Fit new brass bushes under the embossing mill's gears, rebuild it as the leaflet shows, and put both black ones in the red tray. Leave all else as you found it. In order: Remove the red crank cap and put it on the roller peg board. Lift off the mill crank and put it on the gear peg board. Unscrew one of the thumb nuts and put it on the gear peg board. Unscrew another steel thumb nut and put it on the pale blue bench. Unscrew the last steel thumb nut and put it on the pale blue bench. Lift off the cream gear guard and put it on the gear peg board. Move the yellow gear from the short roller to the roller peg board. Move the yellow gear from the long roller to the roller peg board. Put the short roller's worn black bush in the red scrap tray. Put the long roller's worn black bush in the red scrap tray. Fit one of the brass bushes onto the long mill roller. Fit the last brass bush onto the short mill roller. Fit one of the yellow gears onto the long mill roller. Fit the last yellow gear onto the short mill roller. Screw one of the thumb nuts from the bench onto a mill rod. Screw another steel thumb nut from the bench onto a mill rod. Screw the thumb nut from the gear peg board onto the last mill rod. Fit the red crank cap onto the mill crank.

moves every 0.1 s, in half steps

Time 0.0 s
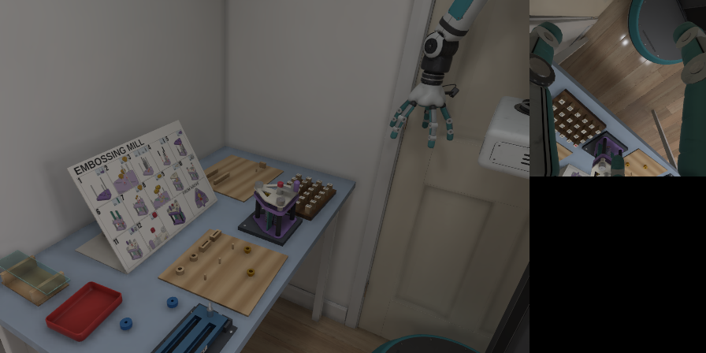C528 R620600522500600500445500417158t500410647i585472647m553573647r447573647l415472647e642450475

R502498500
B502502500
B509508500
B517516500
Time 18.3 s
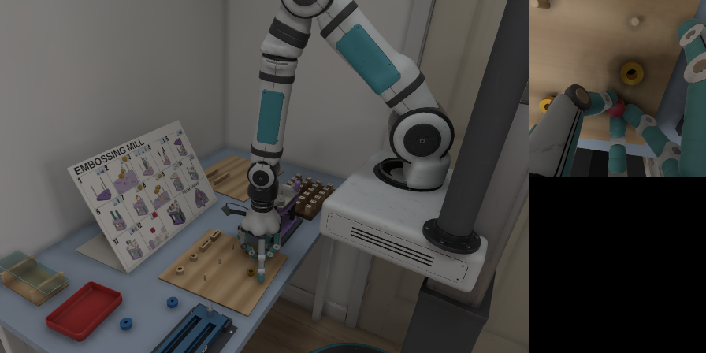C528 R503670456500600500594499534012t500485647i589472645m508511647r492511646l410471645e519506451

R502502501t500499500m500501500r500501500
R502500501
Rm500501500r500501500
Rt500500499m501500499r499501499
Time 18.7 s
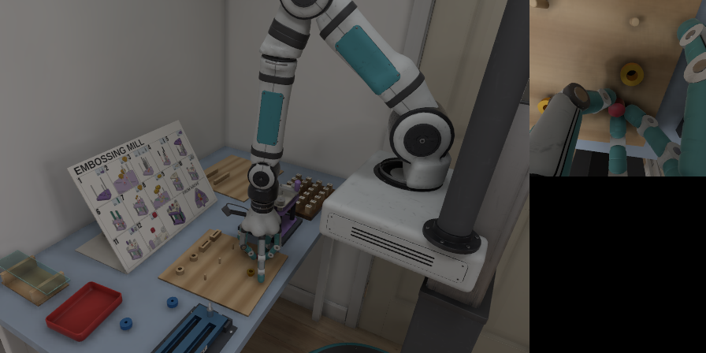C528 R502670456500600500594500534016t500483647i589472645m509513647r491513647l410471645e519507452

Rt500497499m502502499r498502499
Rt500493499i508497496m505507499r496505499l492497496
Rt500494500i513495493m505506500r497505501l487495492
Rt500497501i513496492m503504501r498503501l484494489
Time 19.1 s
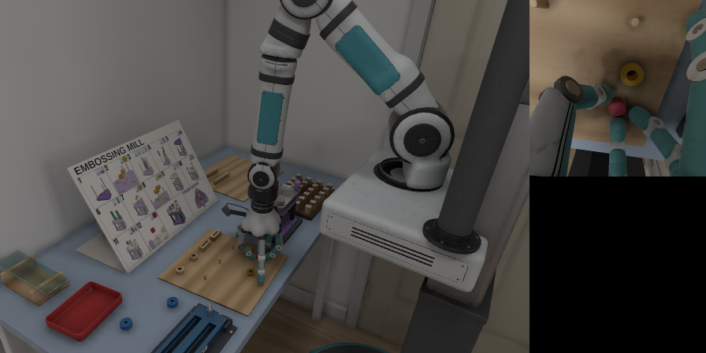C528 R502670456500600500594500534028t500477646i598468641m513518646r488517646l402468640e519507452

R502490501i513496491l486495489
R502478501i512496491l489497492
R502454501500494500500l493498494
R505430503500482500500i505498495m500500499
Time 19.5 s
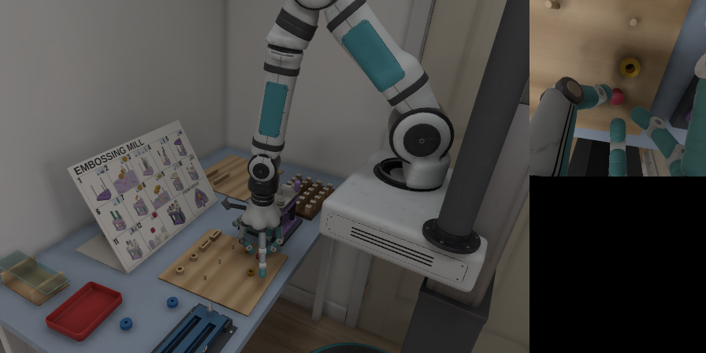C528 R502663456500600501593500538029t500477647i611464631m513518647r487518647l389464630e523502451

R507412511498468500500t500498499i502499498m501502499r498502500
R509404520498456500500t500498500
R513406534500448500500t500498500
R517414545500446498500l499500500
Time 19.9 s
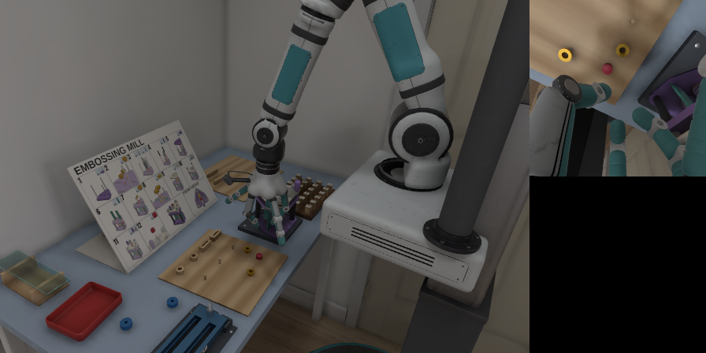C528 R504645460499600500578501563033t500475647i613463629m514520646r486520647l388464629e543489448

R520428557500446498500
R525440566502446500500
R528452578502448500500
R532464587500448498500
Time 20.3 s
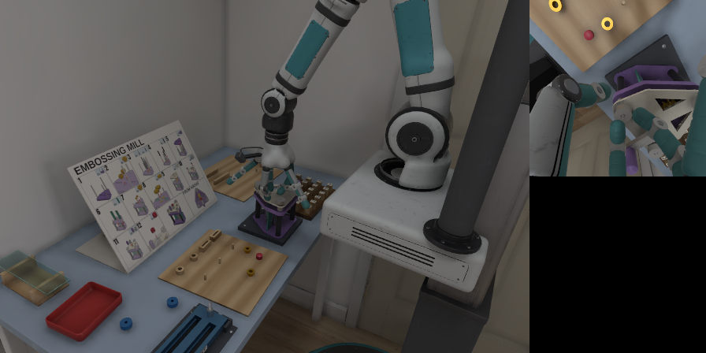C528 R510630477499600500542500591033t500475647i613463629m514520646r485520647l387464629e558483448

R532476589500452498500
R529486583502460500500
R524494564502472500500
R516498541501484498500
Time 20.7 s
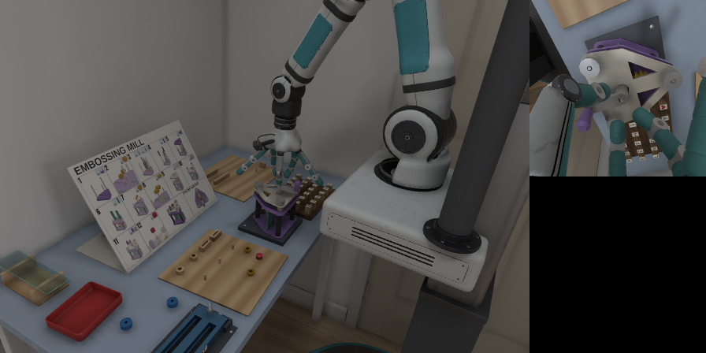C528 R515628491499600499518501598034t500475647i613463629m514520646r485520647l387464629e562483452

R507500521
R502500508502498500500
hold
hold
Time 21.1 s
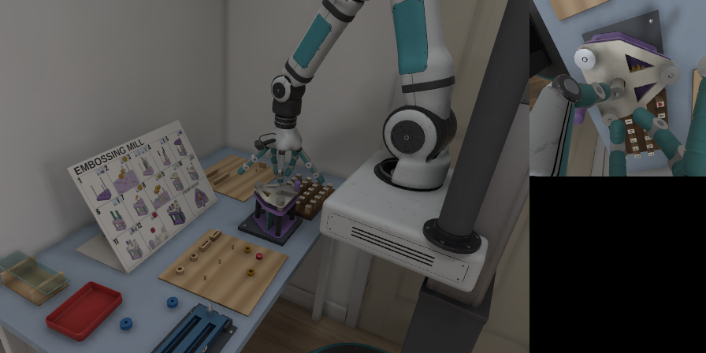C528 R516628494500600500515500599034t500475647i613463629m514520646r485520647l387464629e561484453

R502510500
R502524500
R502538500
R502546500t500502500m500499500r501499500
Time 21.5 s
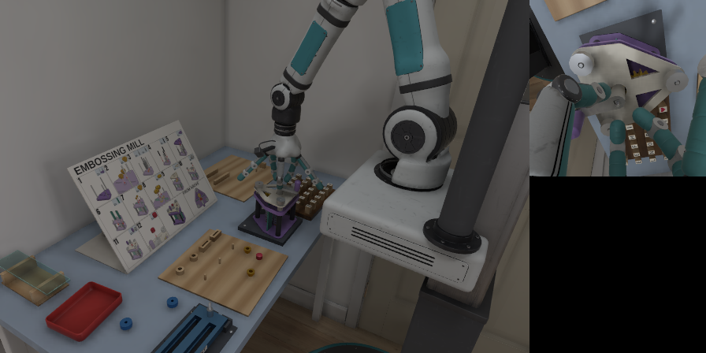C528 R516634494500600500515500599033t500475647i613463629m514520646r485520647l387464629e557485456

R502538500t500505500m498496500r503496500
R502524501t500505500
Rt500505500m497496500r503496500
R504502499t500505500m497496500r503496500
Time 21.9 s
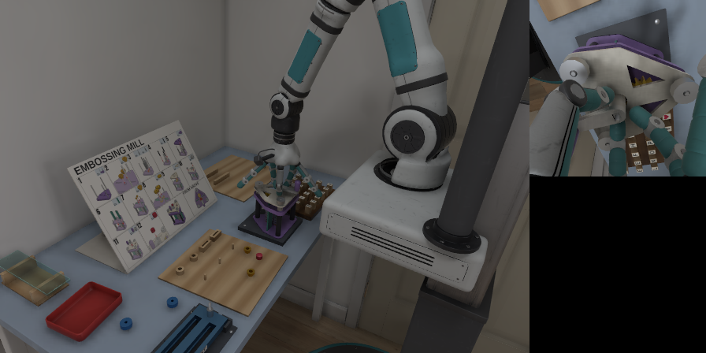C528 R516639494500600500515500599023t500481647i613463629m512516646r488516647l387464629e553488460

Rt500505500m497496500r503496500
R502498500t500505500m497496500r503496500
Rt500505500m497496500r503495500
Rt500501500m498498500r502497500
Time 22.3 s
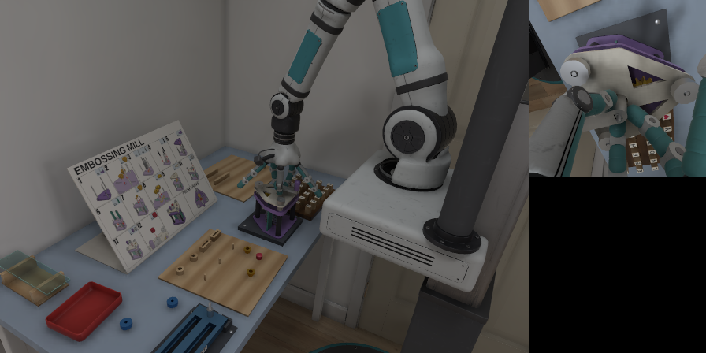C528 R516639494500600500515500599015t500485648i613463629m510513647r491513648l387464629e553488460

Rt500506496i499501501m497496497r504495496l501500501
Rt500513492i496502504m493491494r507491493l504501504
R502498500t500517489i494502505m491488491r509488491l506502505
R502488500i494502505m492489492l507502506
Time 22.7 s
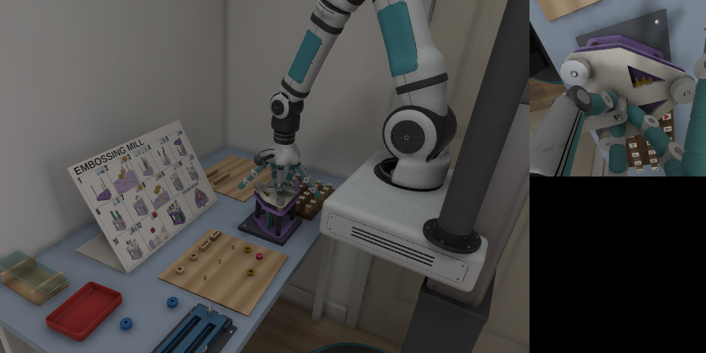C528 R516639494500600500515500599012t500486646i609465632m509512646r492511647l390465632e553488460

R502476500i494502505l506502505
R502468501t500515491i494502505l506502505
R504464501i494502505l506502505
R502460501i494502504
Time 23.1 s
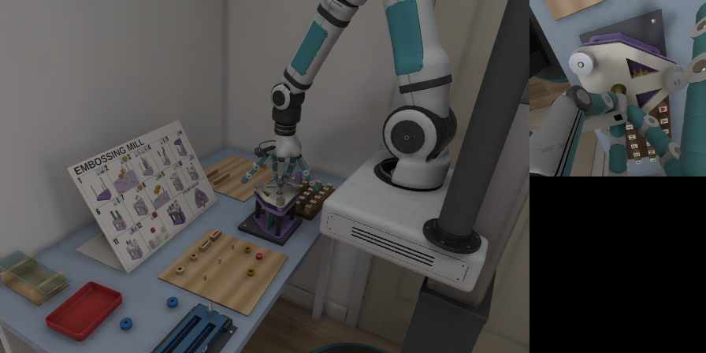C528 R516632494500600500515500599012t500487646i601467639m509512646r492511647l398467639e558485456

R500460506500498500500i497501502
R495466530500490500500
R492474558498482500500i498501501
R485486588498470500500
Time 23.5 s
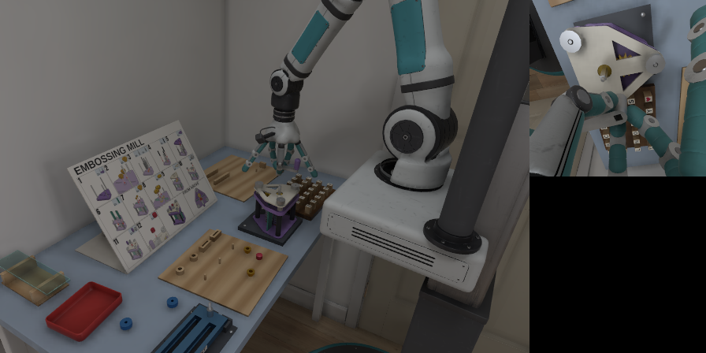C528 R514625503500600500505500600012t500487646i598469641m509512646r492511647l400468640e561484455

R480496608500462500500i497501502
R478502617502456500500i496501502
R478504619502452500500
R478506619500448500500
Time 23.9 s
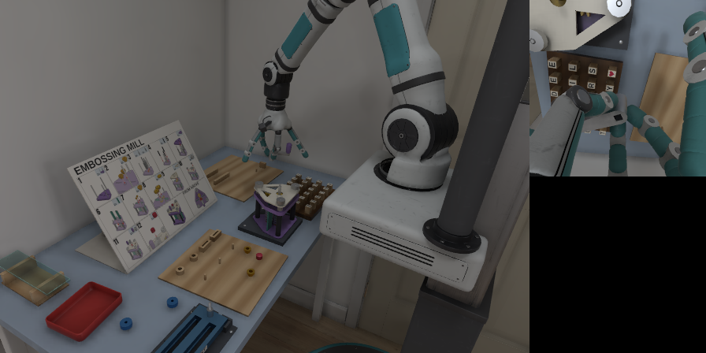C528 R509626529500600499471501596012t500487646i593470643m509512646r492512647l400468640e554491469

R478510619500446500500i498501501m493488492r508488491
R478514617502444500500
R479518614502444501500
R479524613502444501500i498500501m492489492
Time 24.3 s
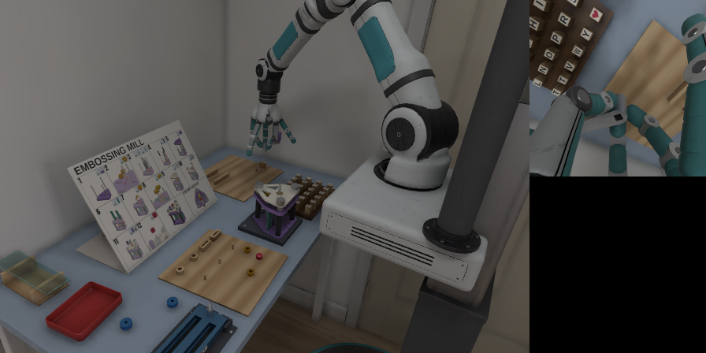C528 R504630555500600499434501575012t500487646i592470644m509512646r492511646l400468640e548503485

R479532613502446501500
R479542606502448501500
R482550595502452500500
R485556580502460500500
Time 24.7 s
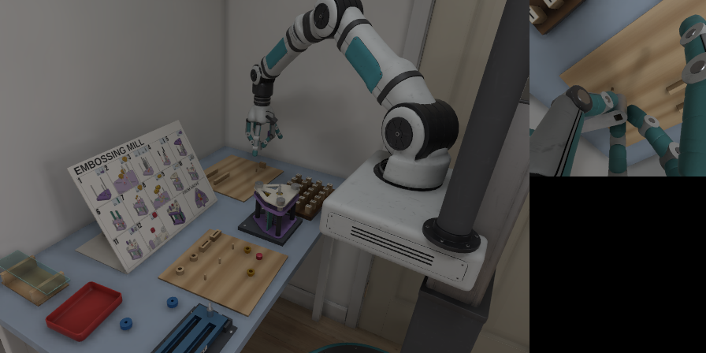C528 R500640577501600499411501545012t500487646i591470645m509512646r492511646l400468640e543521501

R487562565502466501500
R491568546502470501500
R493570529502474501500
R497556513502482501500
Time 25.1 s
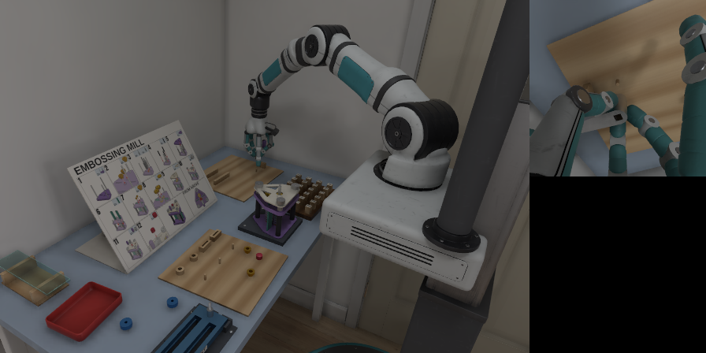C528 R498655587500600499403501525012t500487646i591470645m509512646r492511646l400468640e540540509

R499536502502490501500
R500516498
hold
hold
hold
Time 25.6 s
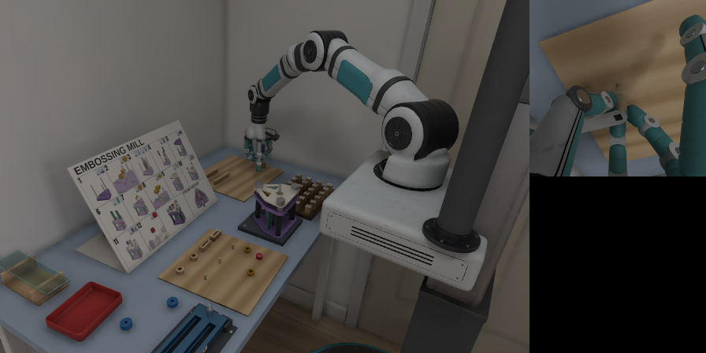C528 R498658587500600500402500522012t500487646i591470645m509512646r492511646l400468640e540543510

hold
hold
R499496496
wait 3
R502500500
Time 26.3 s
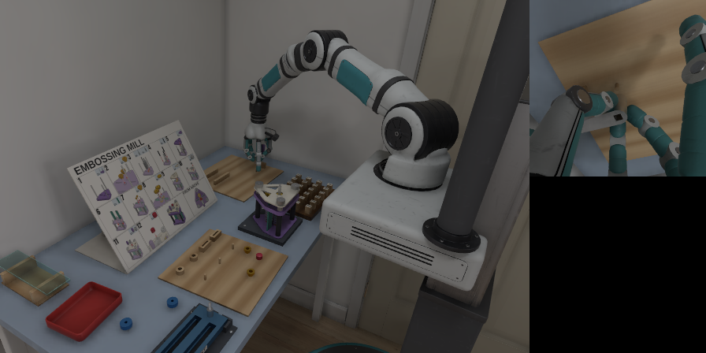C528 R497658587500600500403500522012t500487646i591470645m509512646r492511646l400468640e540543510

R502504500500502500500
R503508497500504500500
R503508497500506500500
R501508498m493488492r507488492
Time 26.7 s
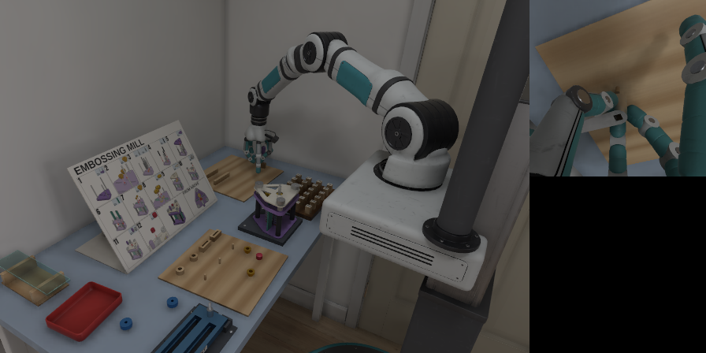C528 R498660587500600500403500525012t500487646i591470645m509512646r492511646l400468640e540544510

R502506500500504500500
R502506500500504500500
R502508500502504500500
R501508498502504500500
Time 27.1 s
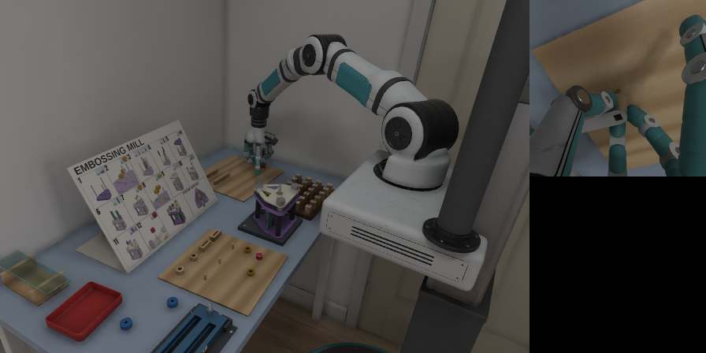C528 R498663587500600500404500528012t500487646i591470645m509512646r492511646l400468640e540546511

R501508498
R501506498
R501506498
R501504498
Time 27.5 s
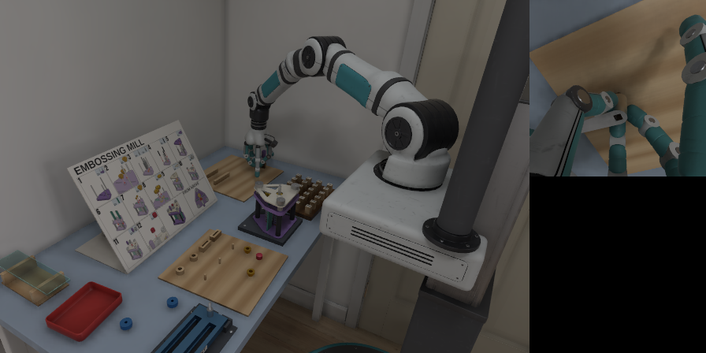C528 R498665587500600500404500529012t500487646i591470645m509512646r492511646l400468640e539547511

R501502498
R501502498
R501504498
R501504498
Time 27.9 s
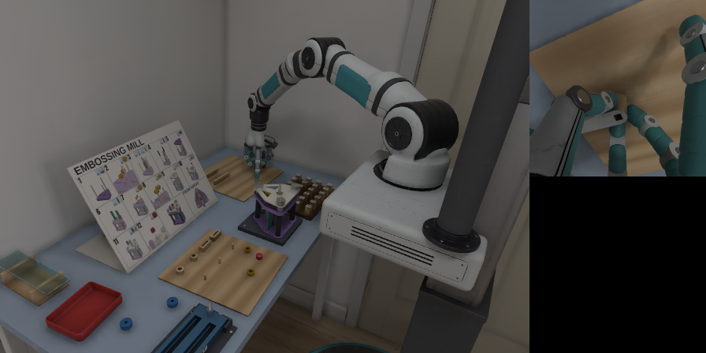C528 R498666587500600500404500529012t500487646i591470645m509512646r492511646l400468640e539548511

R501506498
R501508498
R501508498
R502506500
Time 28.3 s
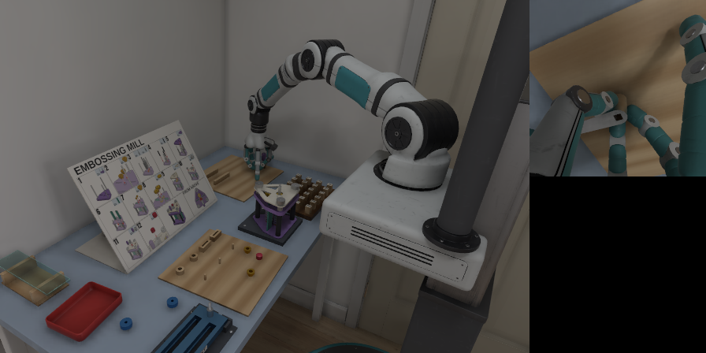C528 R498668587500600500404500529012t500487646i591470645m509512646r492511646l400468640e539549511

hold
hold
hold
Rt500508496m496494497r504494497
Rt500499500m500499500r500499500
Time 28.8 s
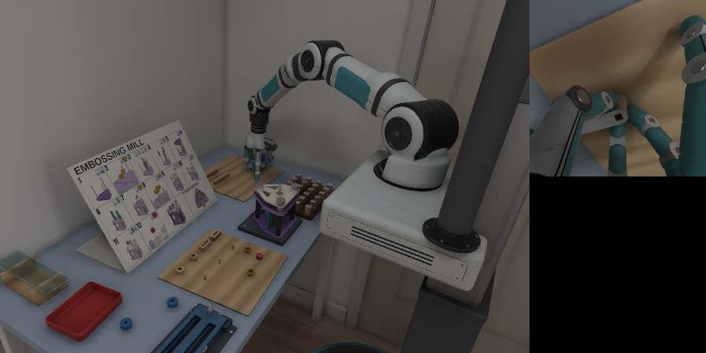C528 R498668587500600500404500529012t500487646i591470645m509512646r492511646l400468640e539550511

Rm500501500r500501500
Rm500500499r500500499
Rt500500499m500501499r499501499
Rt500499499m501501499
Rt500495500i501500499m503504500r497504500l499500499
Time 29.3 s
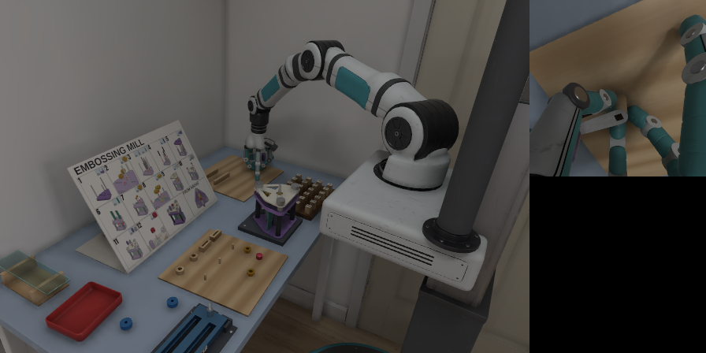C528 R498668587500600500404500529017t500484646i591470645m511514646r490513646l400468640e539550511

Rt500492500i511496493m504506500r496505500l493498495
Rt500494501i513496492m503504501l490497492
Ri513496492m501502501
R500490498i512496491l493497494
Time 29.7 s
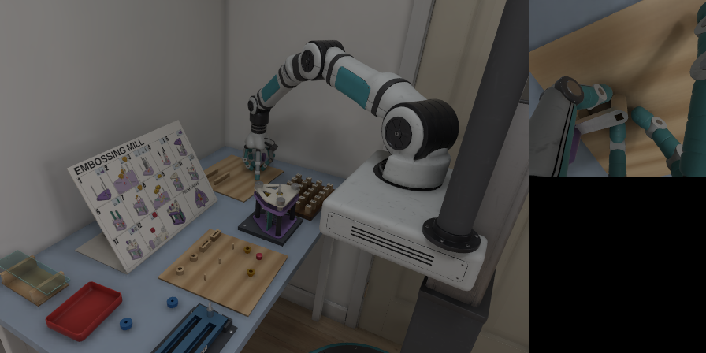C528 R498668587500600500404500529029t500477647i605466636m514519647r487518646l391465633e539550511

R500476498i509497492
R501452498i506498494l497499497
R501426498
R501422498
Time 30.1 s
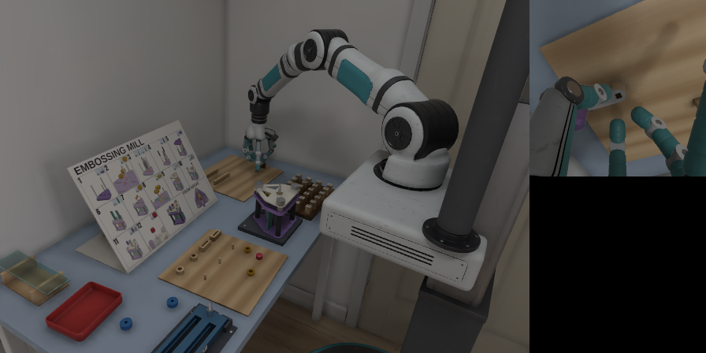C528 R498656587500600501404500529030t500477647i612464630m514519647r487518646l388464630e540542510

R501442498i501500499
R501468498498502500500
Ri501500500
R502496500500500500500
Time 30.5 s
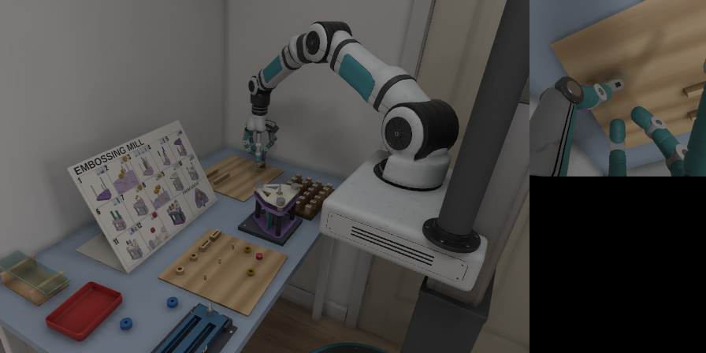C528 R498650587500600500404500529030t500477647i613463628m514519647r486518646l388464629e541538508

hold
hold
Rt500497501i498501502m502503501r498503502l501500501
Rt500481505i492502507m511516505r489516506l507502506
Rt500458505i483505512m525535505r475535506l517505512
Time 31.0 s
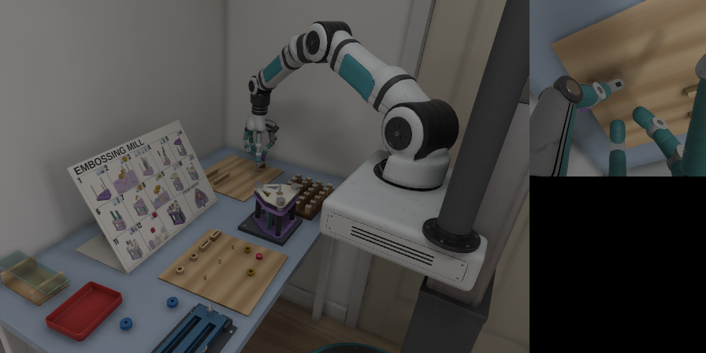C528 R498650587500600500404500529041t500471649i611464631m517523649r483523649l389464631e541538508

Rt500446500i477507515m533546500r467546500l523507515
Rt500453495i480507511m529539495r471539495l520507512
Rt500473494i488504506r483524493l512504506
hold
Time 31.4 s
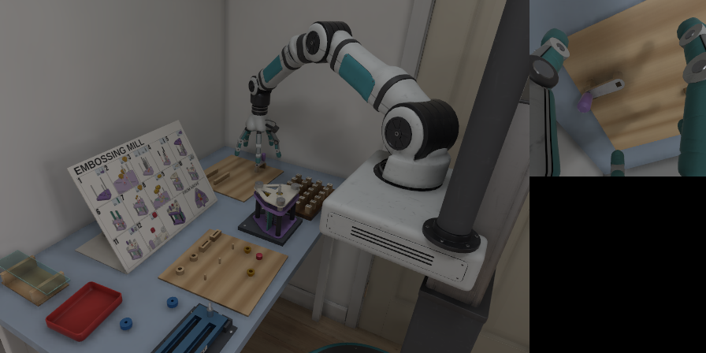C528 R498650587500600500404500529150t500416649i589471645m549567649r451567650l411471645e541538508

hold
hold
hold
R501488498500506500500t500507500i496501500m498498500r502497500l504501500
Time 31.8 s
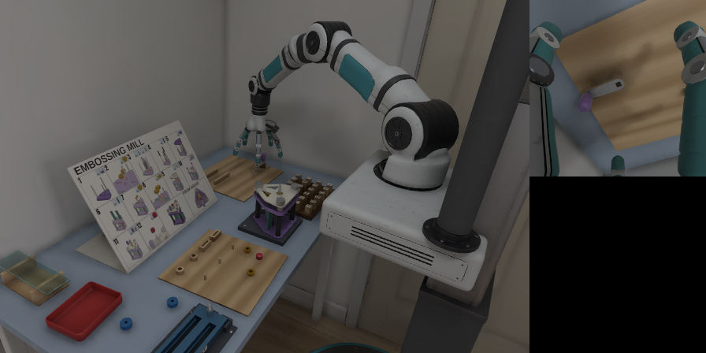C528 R498650587500600500404500529158t500410647i586472646m553573647r447573646l414472646e541538508

R501478496500512500500t500510500i493502500m496495499r504494500l507502500
R501462487500524500500t500511500i491503500m494492500r506492500l509503500
R500450477500538500500t500509500i491503500m494492500r506492500l509503500
R501446461500552500500t500506500i490503500m494492500r506492500l510503500
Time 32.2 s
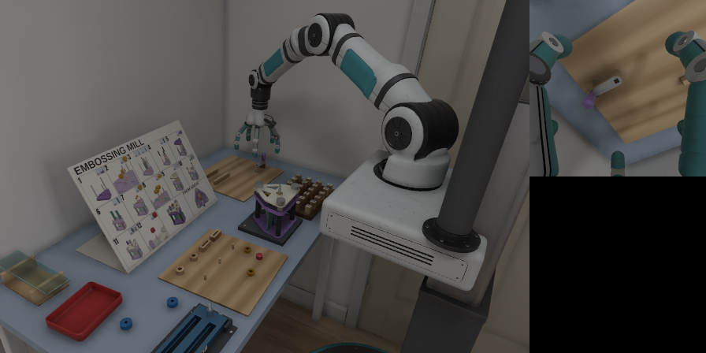C528 R498643584500600500411500546141t500423647i576475647m547564647r454564647l425475647e542531506

R503448446500562500500t500505500i490503500m494491500r506491500l510503500
R502454434500572500500t500504500i490504500m494492500r506491500l510504500
R502462427500578500500t500505500i489504500m494492500r507491500l511504500
R504470425498582500500t500506500i489504500m494491500r507491500l511504500
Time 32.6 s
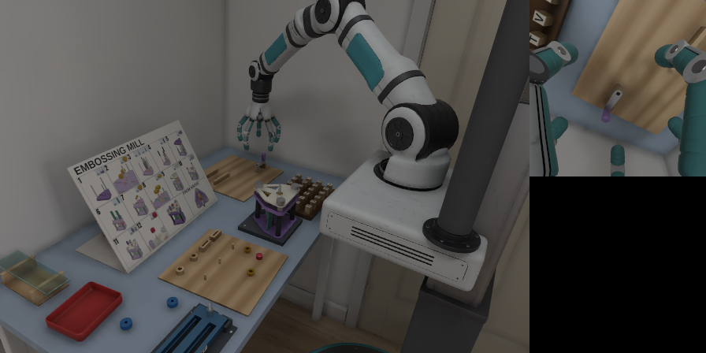C528 R498634571500600501447499585120t500429647i563480647m539554647r461553647l437480647e543516497

R504476425498584500500t500507500i489503500m494491500r507491500l511503500
R504480427498586500500t500508500i490503500m494491500r507490500l511503500
R504484427500584500500t500508500i489503500m493491500r507490500l511503500
R504486427500584500500t500509500i489504500m493491500r507490500l511504500
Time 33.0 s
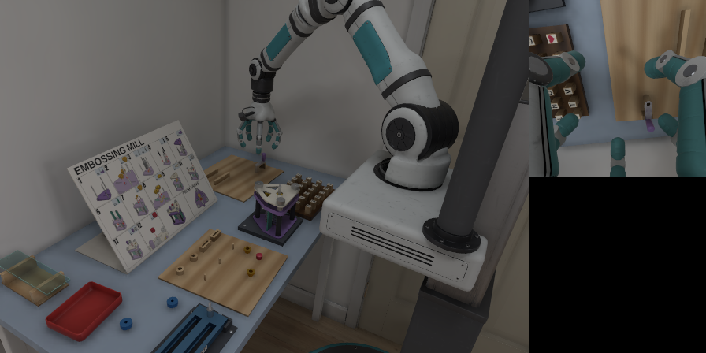C528 R499629555500600501508499600095t500439647i551483647m532544647r470542647l450483647e545505487

R502488427498586500500t500509500i489504500m493491500r507491500l511504500
R502490427498586500500t500509500i489504500m493491500r507491500l511504500
R504492427498584500500t500510500i489504500m493490500r507491500l511504500
R504494425500584500500t500510500i489504500m493490500r507490500l511504500
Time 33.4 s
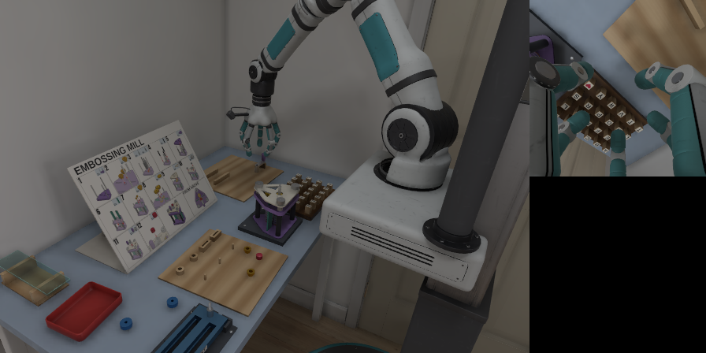C528 R499628539500600500567500574070t500450647i538488647m524533647r478531647l463488647e547498478

R504494425500584500500t500511500i489503500m493490500r506491500l511503500
R503496421498586500500t500511500i494502500m496495500r503495500l506502500
R504496417498586500500t500511499i495501499m496495499r502497499l504501499
R505496414500582500500t500511499m498497499
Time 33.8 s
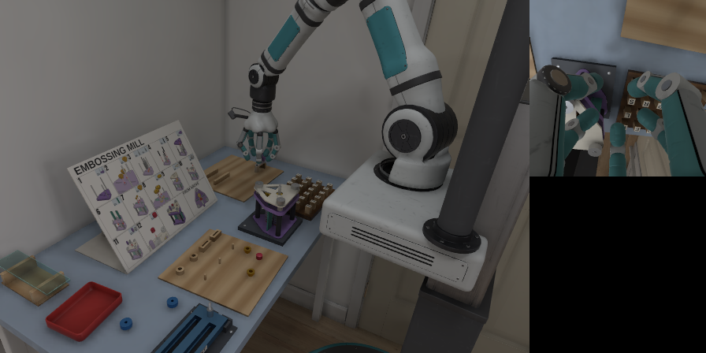C528 R500627521500600500598500519047t500464647i528491647m518524647r483524647l472491647e549492469

R505498414500576500500t500506500r501499500
R504502425498564500500t500505500l501500500
R503506439498550500500t500502499i496502499m497496499r502497499l504501499
R504510460498532500500t500507497i489504496m493491496r507490496l511504496
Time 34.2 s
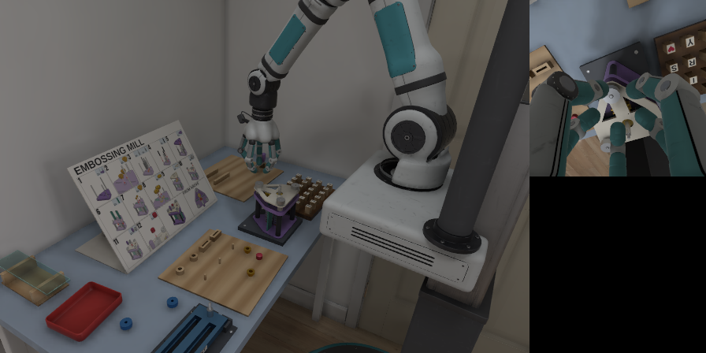C528 R500628505500600501596500471039t500472646i526491646m516522646r484522647l474491646e551489461

R503510479500518500500t500501500i500500501m500501500r499500500l500500501
R502506493500508500500r498503501
Ri506498502m504505502
hold
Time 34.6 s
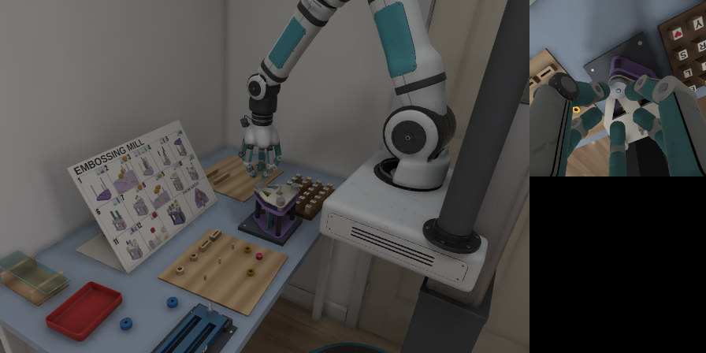C528 R500629502500600500593500463037t500473646i525492647m515521646r484521646l475492647e551489460

hold
Rl499500500
hold
R502500501
hold
R504498501
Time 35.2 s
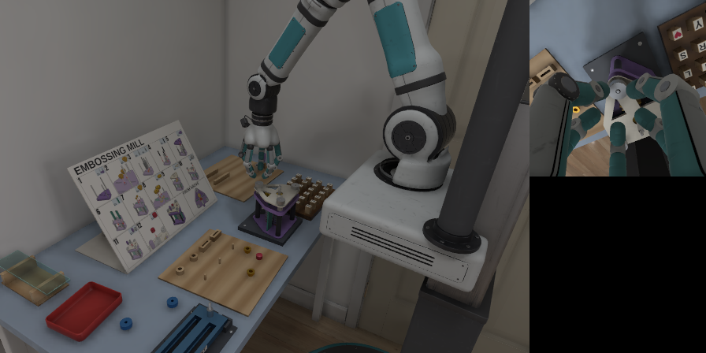C528 R500629502500600500593500463038t500473646i526492647m516522646r484522646l474492647e551489460

hold
hold
R502510500
R500522500
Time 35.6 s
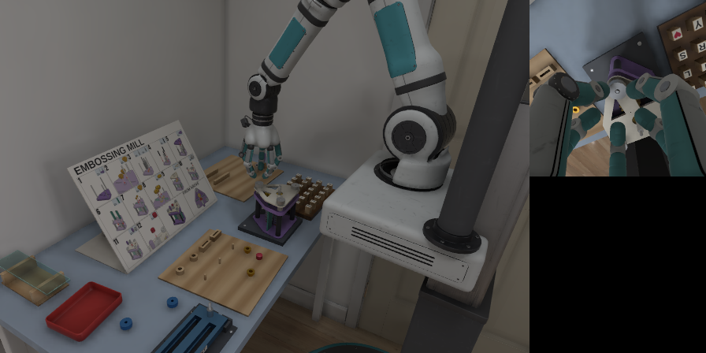C528 R500630502500600500593500463038t500473646i526492647m516522646r484522646l474492647e550489461

R500534500
R502540500t500501500i498500500m499499500r501499500l502501500
R504534499t500504500i495501500m497496500r502497500l506502500
R502520501t500504500r502496500
